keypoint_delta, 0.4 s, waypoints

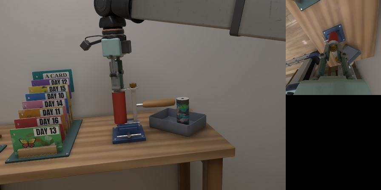R -84 129 690, 0 100 0, 21 0 98, 21. Camera 299, -1 24 97, 100 6 0

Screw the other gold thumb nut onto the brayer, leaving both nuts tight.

R500493500498500490502500510
